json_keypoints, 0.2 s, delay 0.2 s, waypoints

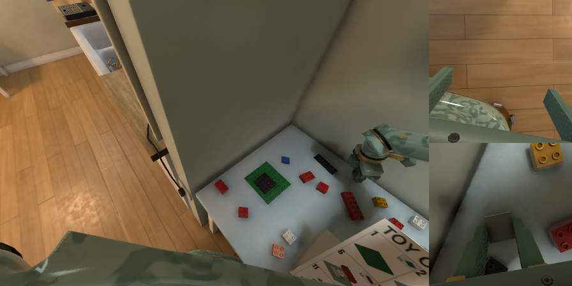R 496 -471 787, -2 -30 -95, -100 8 0, 31. L -59 315 513, -20 30 -93, 84 55 0, 110. Base. Camera 139 12 1362, 58 10 -81, 16 -99 0
{"right": {"points": [498.8, -434.4, 901.0, 521.4, -472.6, 786.6, 470.7, -468.6, 786.5]}, "left": {"points": [-34.9, 278.1, 624.5, -4.4, 350.2, 512.7, -113.2, 279.0, 512.7]}, "base": [0.0, 0.0, 0.000]}

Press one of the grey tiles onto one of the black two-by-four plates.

{"right": {"points": [468.3, -328.1, 919.4, 495.6, -359.3, 804.8, 453.4, -367.1, 804.9]}, "left": {"points": [-35.5, 278.5, 624.4, -5.0, 350.5, 512.6, -113.8, 279.3, 512.6]}}
